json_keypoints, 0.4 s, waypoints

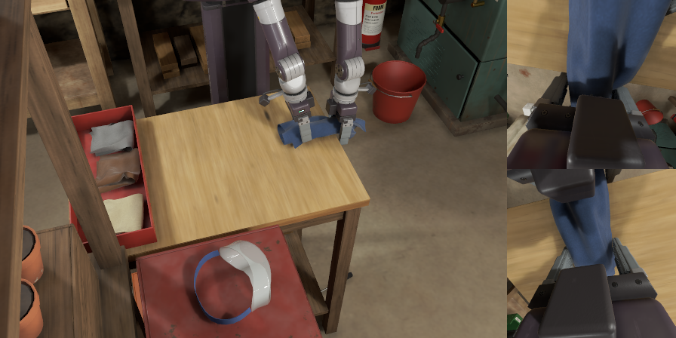R 504 55 819, 5 17 -98, 100 0 5, 75. L 508 168 782, 5 -7 -100, -100 1 -5, 79. Base. Camera 1570 -323 1874, -66 14 -74, 24 97 -3
{"right": {"points": [498.2, 33.9, 937.4, 456.5, 54.5, 817.0, 551.4, 54.9, 821.7]}, "left": {"points": [501.6, 177.0, 901.8, 458.1, 168.6, 779.8, 557.0, 168.0, 784.8]}, "base": [0.0, 0.0, 0.000]}

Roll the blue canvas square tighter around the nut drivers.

{"right": {"points": [496.2, 31.9, 937.3, 457.1, 53.2, 817.3, 546.0, 53.3, 821.4]}, "left": {"points": [502.3, 176.7, 901.5, 461.5, 168.0, 779.8, 554.4, 168.1, 784.2]}, "base": [0.0, 0.0, -0.001]}
